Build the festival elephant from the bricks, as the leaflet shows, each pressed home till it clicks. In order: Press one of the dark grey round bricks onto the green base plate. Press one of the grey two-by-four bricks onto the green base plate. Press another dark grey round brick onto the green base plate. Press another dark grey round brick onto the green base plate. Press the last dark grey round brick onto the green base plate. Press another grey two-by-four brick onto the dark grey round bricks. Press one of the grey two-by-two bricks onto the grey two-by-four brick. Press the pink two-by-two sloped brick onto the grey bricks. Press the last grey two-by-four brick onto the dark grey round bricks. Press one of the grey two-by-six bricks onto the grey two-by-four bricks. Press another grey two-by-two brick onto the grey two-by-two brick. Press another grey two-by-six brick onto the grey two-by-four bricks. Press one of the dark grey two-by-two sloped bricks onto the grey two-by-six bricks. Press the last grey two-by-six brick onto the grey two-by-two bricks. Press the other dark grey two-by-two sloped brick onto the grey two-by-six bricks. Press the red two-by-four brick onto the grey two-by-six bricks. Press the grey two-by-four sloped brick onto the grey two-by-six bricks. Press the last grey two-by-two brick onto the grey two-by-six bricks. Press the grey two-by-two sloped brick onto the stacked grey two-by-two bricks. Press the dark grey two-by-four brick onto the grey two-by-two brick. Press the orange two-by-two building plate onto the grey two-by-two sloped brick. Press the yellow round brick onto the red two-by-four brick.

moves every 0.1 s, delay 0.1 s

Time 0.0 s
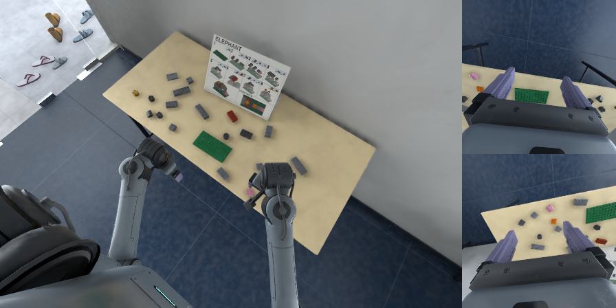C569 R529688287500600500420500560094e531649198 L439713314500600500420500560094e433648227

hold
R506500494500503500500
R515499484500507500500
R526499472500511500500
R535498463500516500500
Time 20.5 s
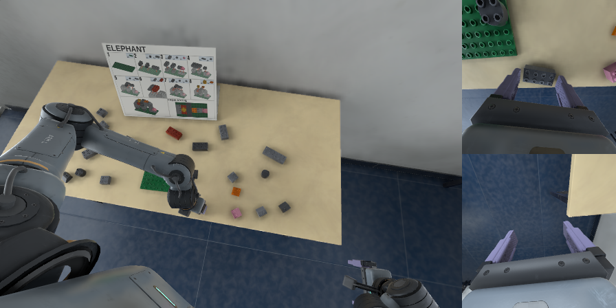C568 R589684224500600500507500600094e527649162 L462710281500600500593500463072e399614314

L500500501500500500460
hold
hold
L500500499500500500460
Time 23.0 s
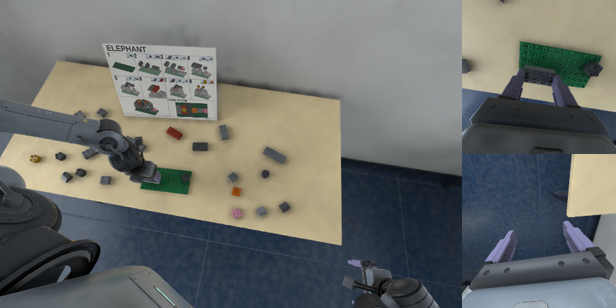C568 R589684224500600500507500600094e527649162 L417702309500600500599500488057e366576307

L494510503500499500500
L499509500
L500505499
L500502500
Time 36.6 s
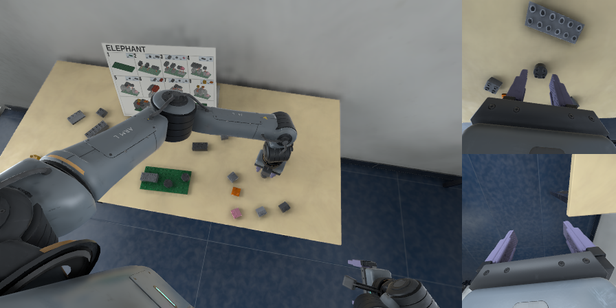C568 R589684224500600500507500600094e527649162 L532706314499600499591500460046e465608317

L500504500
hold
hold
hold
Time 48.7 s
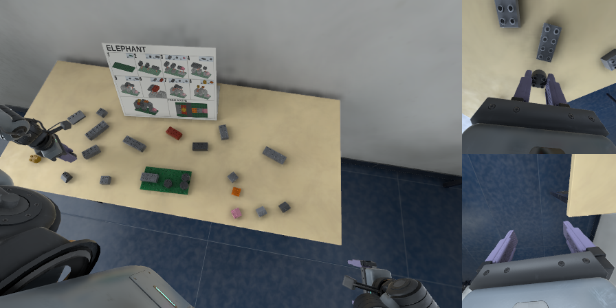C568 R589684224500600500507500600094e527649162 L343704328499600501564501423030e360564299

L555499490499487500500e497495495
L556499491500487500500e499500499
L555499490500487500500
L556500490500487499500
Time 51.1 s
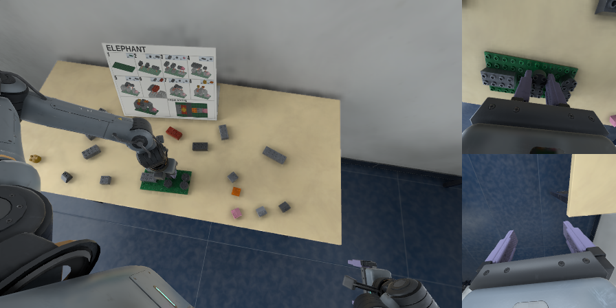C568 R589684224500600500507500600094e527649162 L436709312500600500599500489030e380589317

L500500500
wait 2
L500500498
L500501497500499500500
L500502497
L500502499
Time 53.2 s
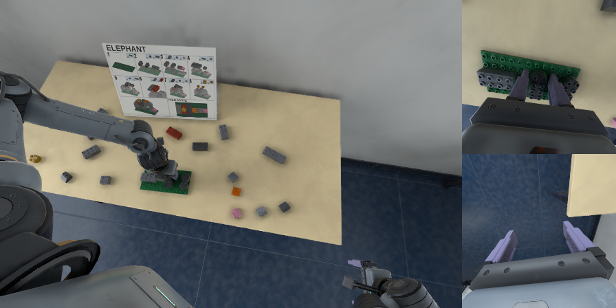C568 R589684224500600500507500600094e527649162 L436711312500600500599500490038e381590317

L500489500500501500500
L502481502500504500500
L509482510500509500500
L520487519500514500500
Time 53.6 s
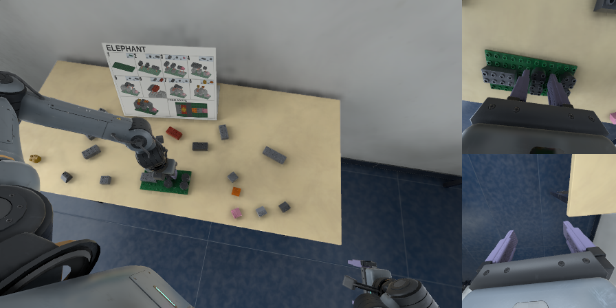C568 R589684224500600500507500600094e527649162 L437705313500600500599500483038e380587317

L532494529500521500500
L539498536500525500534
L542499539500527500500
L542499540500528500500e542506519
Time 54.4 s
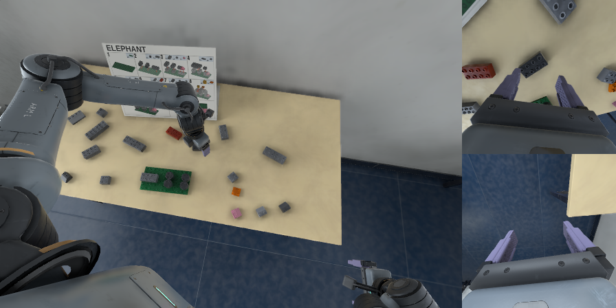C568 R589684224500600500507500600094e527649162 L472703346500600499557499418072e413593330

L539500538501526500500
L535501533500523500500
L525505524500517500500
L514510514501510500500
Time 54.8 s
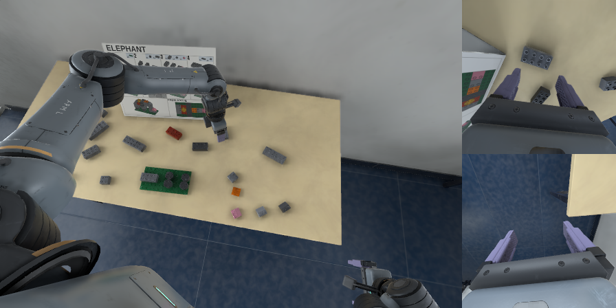C568 R589684224500600500507500600094e527649162 L487703359500600499528499404072e433594332

L505510506501505500500
L501508501
hold
L499501500
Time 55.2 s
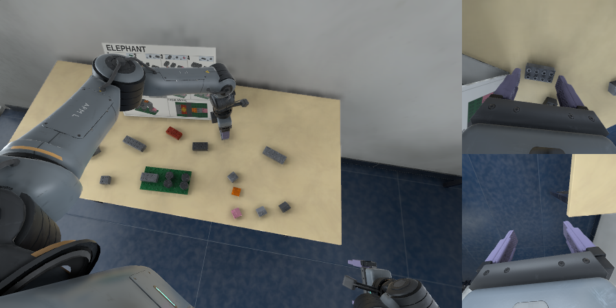C568 R589684224500600500507500600094e527649162 L489707362500600500522500402072e437596331

hold
hold
L500503500
L500505499
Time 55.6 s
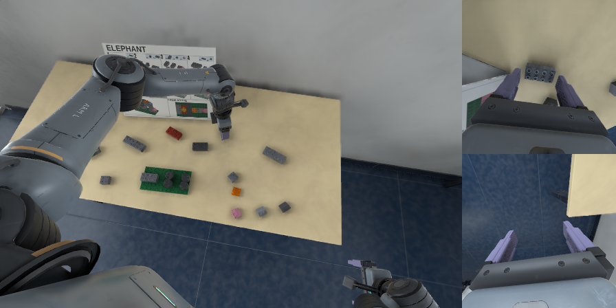C568 R589684224500600500507500600094e527649162 L489707362500600500522500402072e437596331

L500505498
L500505499
L500504500
L500502500
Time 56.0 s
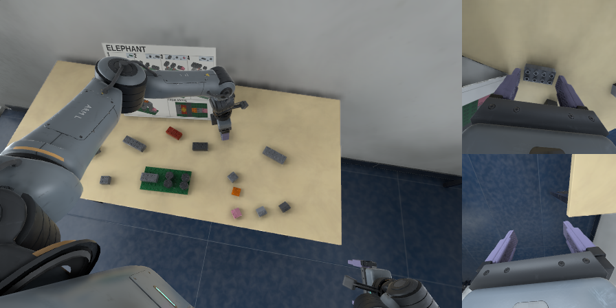C568 R589684224500600500507500600094e527649162 L489710361500600500522500402072e437597330

hold
L500500500500500500460
L500500500500500500460
L500500500500500500460
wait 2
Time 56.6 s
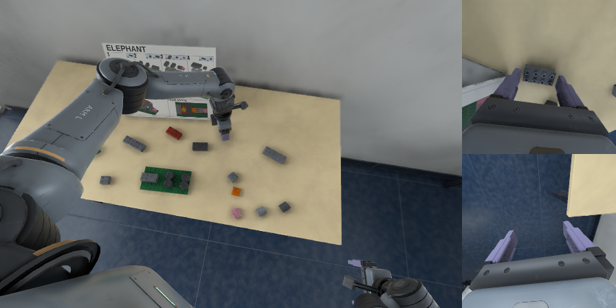C568 R589684224500600500507500600094e527649162 L489710361500600500522500402065e437597330

L500500500500500500460
L500500500500500500490
L500500500500500500490
L500500500500500500490
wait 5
L498491498500501500500
L495482494500502500500
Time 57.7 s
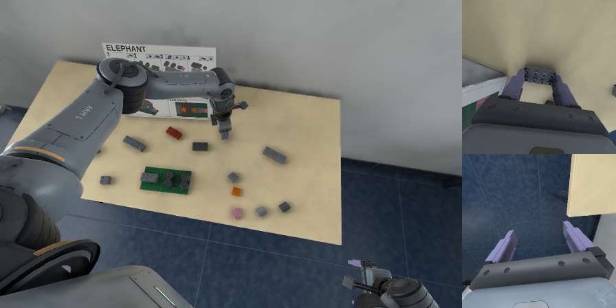C568 R589684224500600500507500600094e527649162 L489709361500600500521500402057e436597331

L487480482500504500500
L478484468500506500500
L472488458499506500500
L469492454499507500500
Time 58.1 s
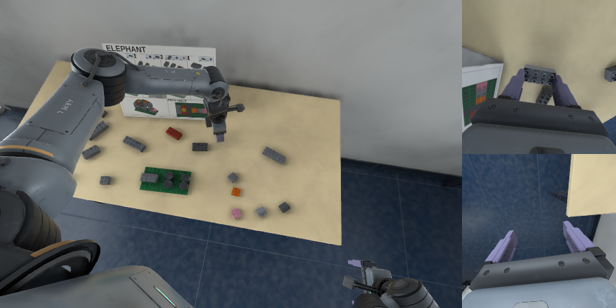C568 R589684224500600500507500600094e526649162 L481701351500600501515501401057e420591332

L469494453499508500500
L469496453499508500500e465493494
L469496453500507500500e468493493
L469495453500507500500e469493492
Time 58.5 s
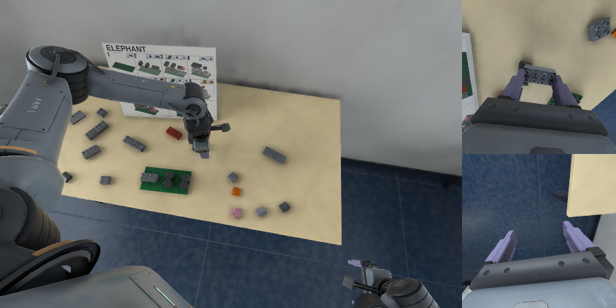C568 R589684224500600500507500600094e527649162 L468699330500600500503500400057e404588329

L469496454499507500500
L471497457499507500500
L477500465499506500500
L484504476500504500500
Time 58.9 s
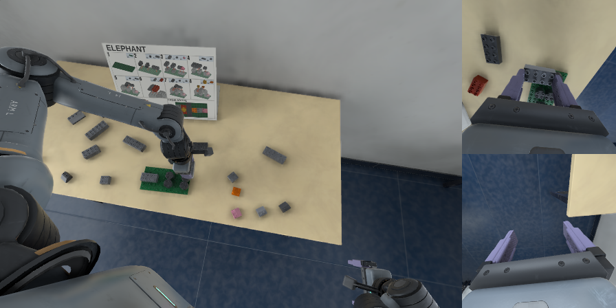C568 R589684224500600500507500600094e527649162 L455697310500600500493500400057e393587325

L491508487
L497509496500501500500
L500507500
L501504501
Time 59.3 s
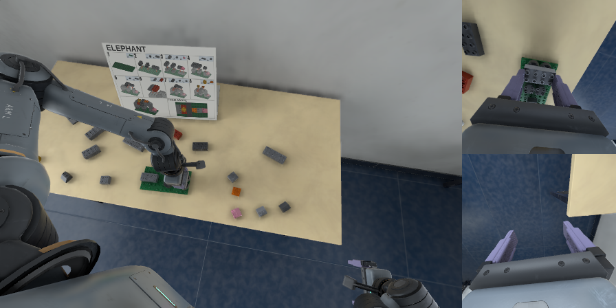C568 R589684224500600500507500600094e527649162 L451700305500600500490500401057e392589324

hold
L500501500
hold
hold
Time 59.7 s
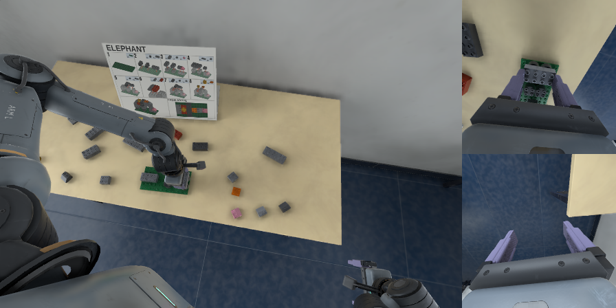C568 R589684224500600500507500600094e527649162 L451701306500600500490500401057e392589324

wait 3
L500502500
L500503499
L500504499
L500503500
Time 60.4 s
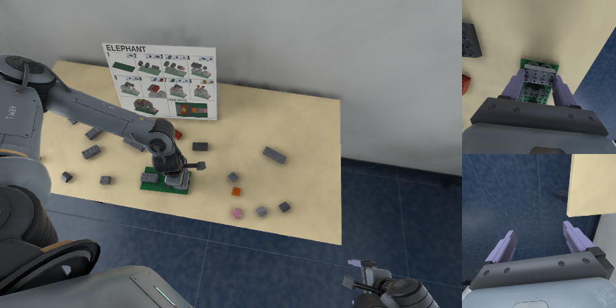C568 R589684224500600500507500600094e527649162 L451702305500600500490500401057e392590324

L500503500
L500503500
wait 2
L500505500
L500507500
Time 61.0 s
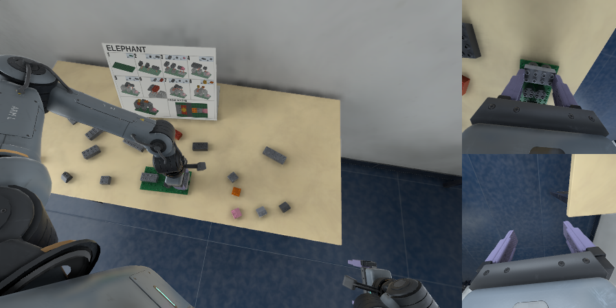C568 R589684224500600500507500600094e527649162 L451703305500600500489500401057e393590324

L499509500
L499510500
hold
hold
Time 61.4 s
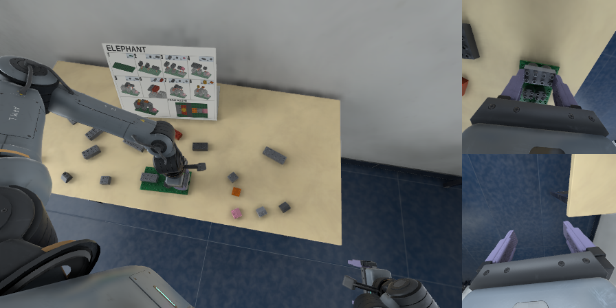C568 R589684224500600500507500600094e527649162 L451704305500600500489500401057e393590324

L500503500
L500500500500500500510
L500499500500500500508
hold
hold
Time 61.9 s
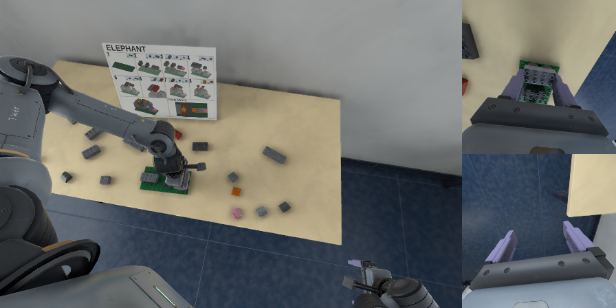C568 R589684224500600500507500600094e527649162 L451704305500600500489500401063e393590324

hold
hold
L500499500
L498492500
L494486501
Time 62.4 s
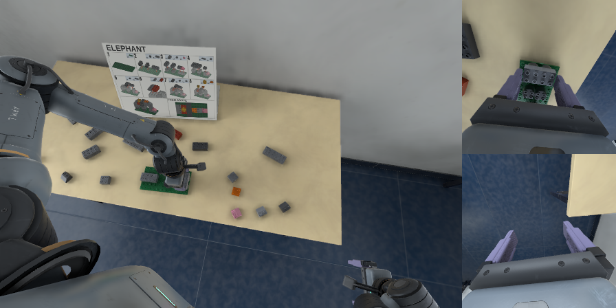C568 R589684224500600500507500600094e527649162 L451703305500600500489500401065e392589324

L481489501500499500500
L467495501500498500500
L455499500500498500500
L449501501500498500482
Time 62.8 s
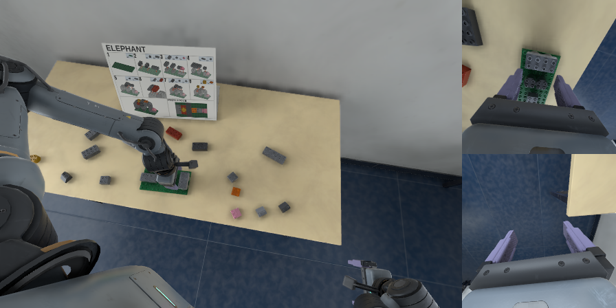C568 R589684224500600500507500600094e526649162 L441699306500600500491500400065e379583318

L447502502500498500500
L446503501500498500500
L446503501500498500500
L447503501500498500500
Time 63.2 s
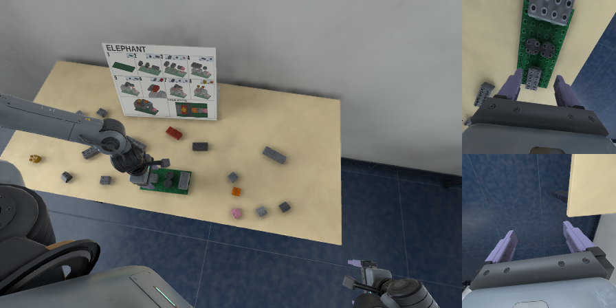C568 R589684224500600500507500600094e527649162 L414700306500600500495500400053e365573306

L447503502500498500500
L447503502500498500500
L446503502500498500500e486484479
Re500500500 L447503502500498500500e489487481
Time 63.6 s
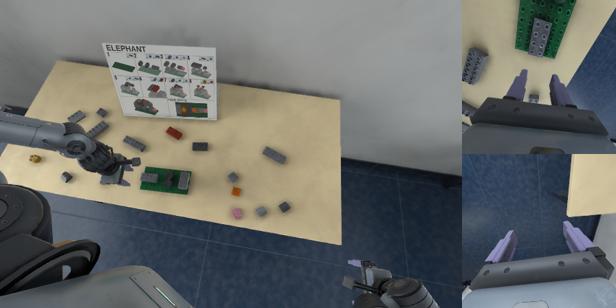C568 R589684224500600500507500600094e527650162 L390701307500600500497500400047e357564296

L452504501500498500500e493489488
L459505501500498500500e496494493
L472508500e499501498
L486510501e502505504
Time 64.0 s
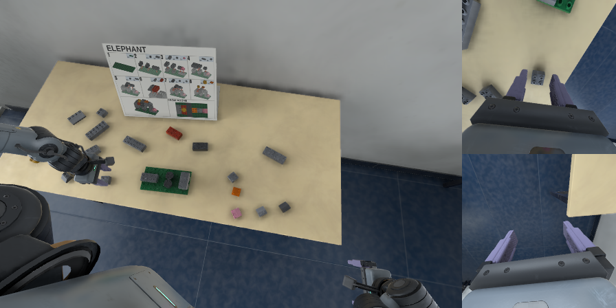C568 R589684224500600500507500600094e526650162 L373704307500600500500500400047e355562292

L495509500e504506507
L499507500e504504507
Le503503505
hold
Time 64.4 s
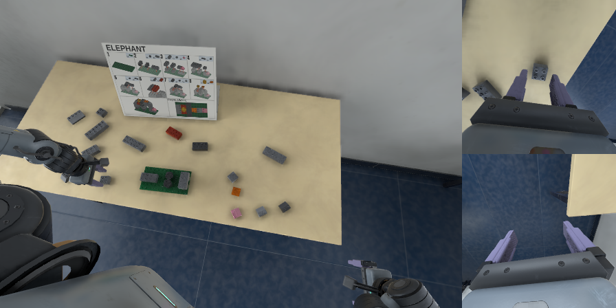C568 R589683224500600500507500600094e527649162 L371707307500600500500500400047e357564295

L500500500
hold
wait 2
L500505500500499500500
L501510499500498500500
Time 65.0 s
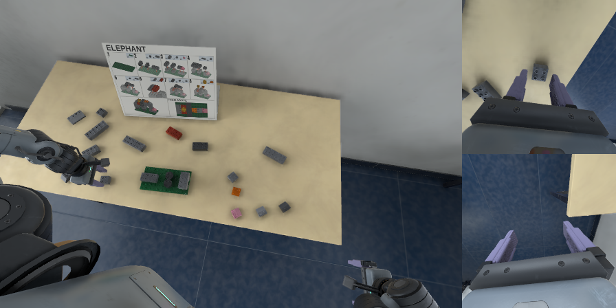C568 R589684224500600500507500600094e527649162 L371708307500600500501500400047e357564296

L502513499500498500500
L500513499500499500460
L500508499500500500460
L500503500500500500460
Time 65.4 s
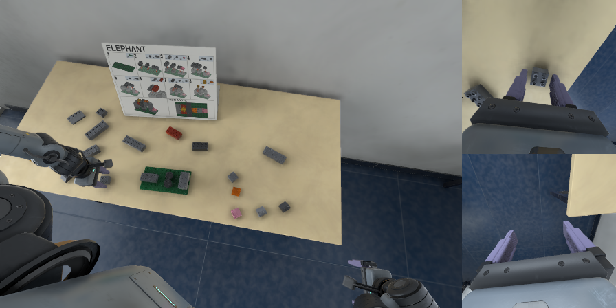C568 R589684224500600500507500600094e527649162 L371712307500600499503499400047e359568299

L500501500501500500460
L500500500501500500469
hold
hold
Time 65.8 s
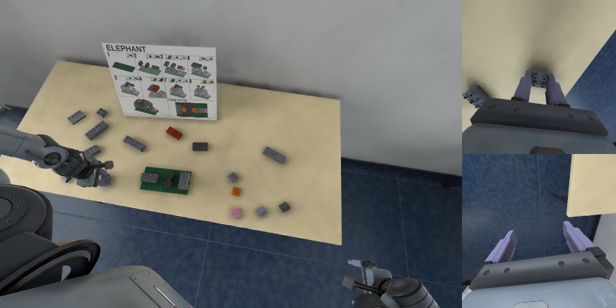C568 R589684224500600500507500600094e527649162 L371713307500600500503500400031e360568299

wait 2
L502492500
L506485500500501500500
L518485501500502500500
L532487502499502500500
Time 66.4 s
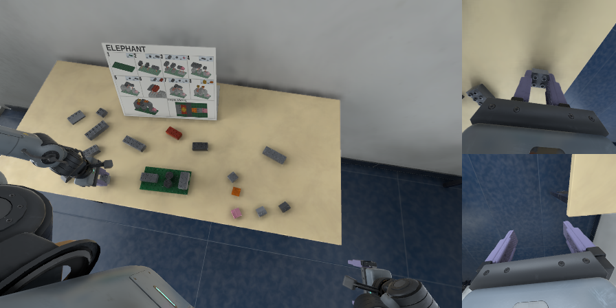C568 R588684224500600500507500600094e527649162 L375708307500600500501500400031e358565297

L545489502499503500500
L550490502500504500500
L552490502500504500500
L552491502500504500500
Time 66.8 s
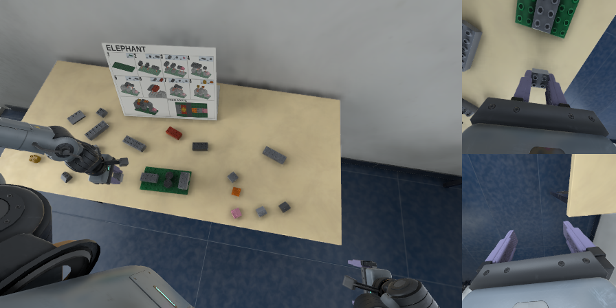C568 R589684224500600500507500600094e527649162 L393704308500600500496500400031e360567300

L551492502500504500500
L547494502500504500500
L537498501
L526503501500502500500
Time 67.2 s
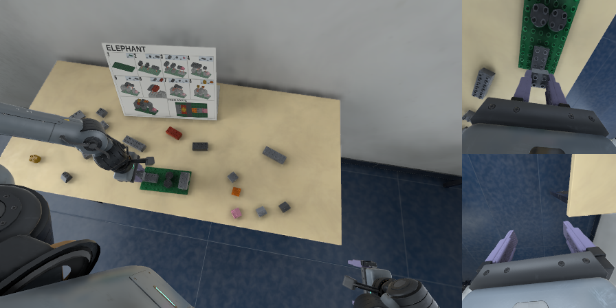C568 R589684224500600500507500600094e527649162 L415700309500600500490500400031e366574307

L513507500
L504508500
L500506500
L500504500
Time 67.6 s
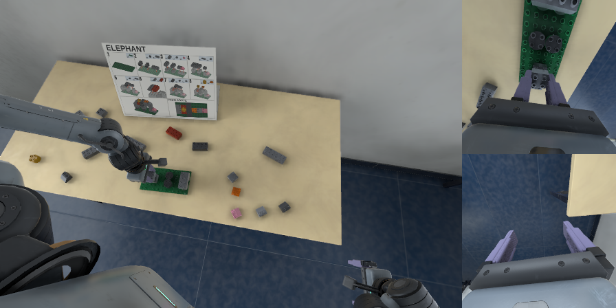C568 R589684224500600500507500600094e527649162 L420703309500600500489500401031e369577310

L500503500
hold
hold
L499500500
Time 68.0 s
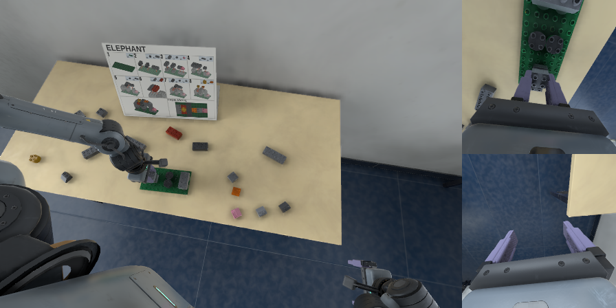C568 R589684224500600500507500600094e527649162 L420704309500600500489500401031e369578310

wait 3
L500502500
L500503500
L500503499
L500503499
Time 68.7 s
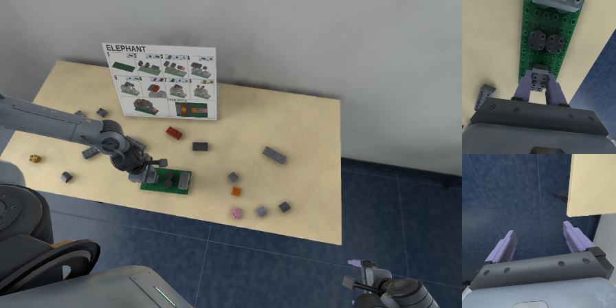C568 R589684224500600500507500600094e527649162 L420705309500600500489500401031e370578310

L500504500
L499505500
L499506500
L499507500
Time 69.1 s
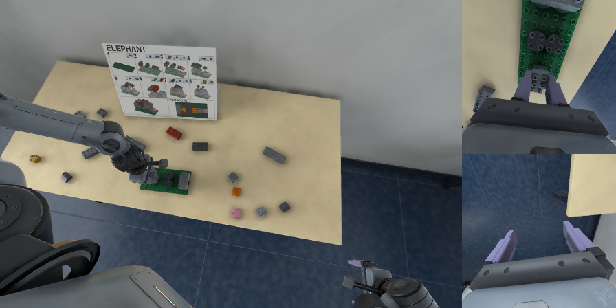C568 R589684224500600500507500600094e527649162 L420706309500600500489500401031e370579311

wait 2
L500503500
L500500500500500500510
L500500500500500500508
hold
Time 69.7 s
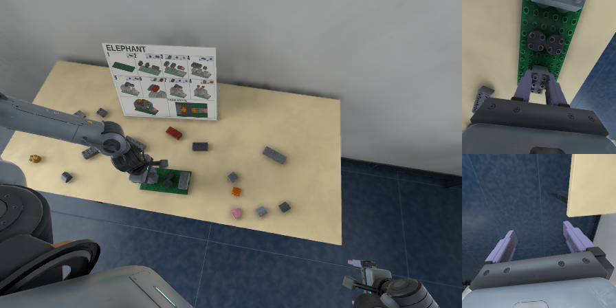C568 R589684224500600500507500600094e527649162 L420706309500600500489500401031e370579311

hold
hold
hold
L500498500
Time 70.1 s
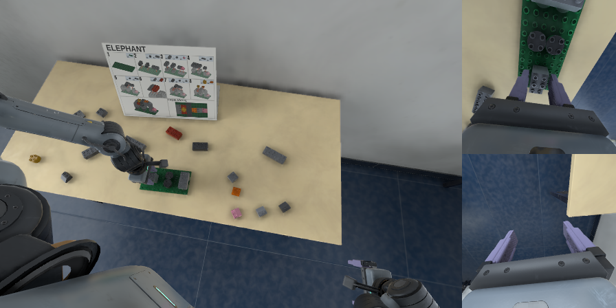C568 R589684224500600500507500600094e527649162 L420706309500600500489500401041e370579311

L500490500500499500500
L502482500
L509483497500497500500
L520488492500495500500
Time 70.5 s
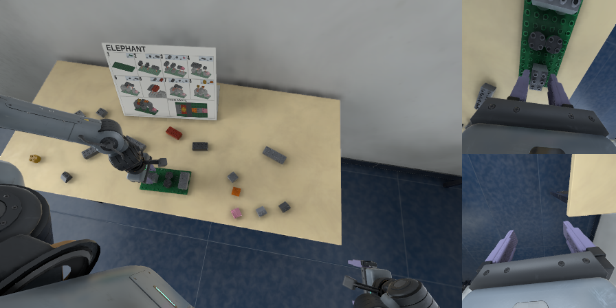C568 R589684224500600500507500600094e527649162 L421700308500600500492500400039e368576309

L534494486500494500500
L545498482500492501500
L550500480500491501500
L551500480500491500508e544528524
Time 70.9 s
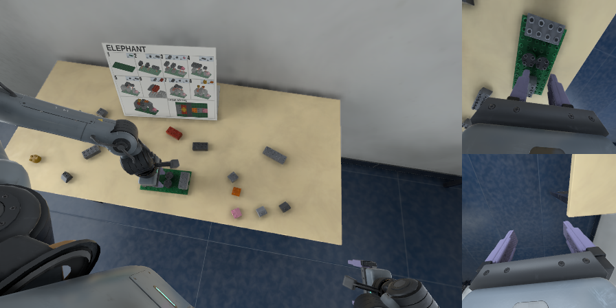C568 R589684224500600500507500600094e527649162 L437699302500600500501500400039e380586317

L550500480500491500500e549527522
L551501480500490500500e554528519
L551502480500490500500
L551502480500490500500
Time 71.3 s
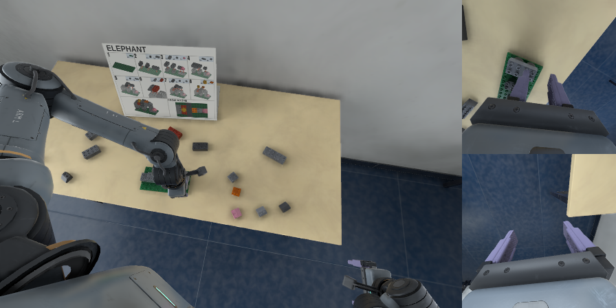C568 R589684224500600500507500600094e527650162 L459699293500600500516500401039e403598326

L550503480500490500500
L550504480500491500500
L550504480500491500500
L550505480500491500500e560510494
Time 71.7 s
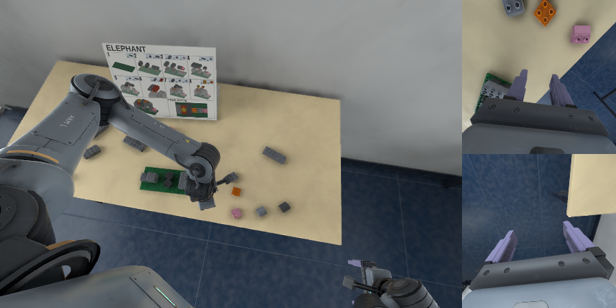C568 R589684224500600500507500600094e527649162 L482701285500600500530500404047e428608325

L546505481500491500500e557503494
L539506485500492500500e545504491
L525508490500495500500
L512510495500497500500
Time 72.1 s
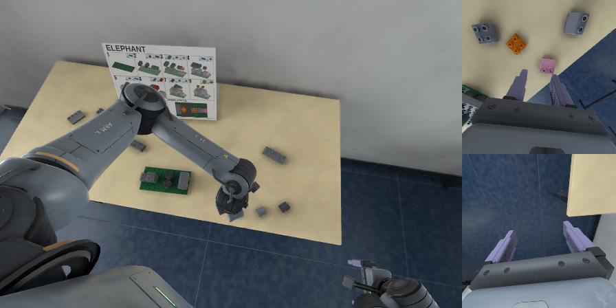C568 R589684224500600500507500600094e527649162 L501703277500600500541500409047e448610322

L504510498
L501507500
L500504500
hold
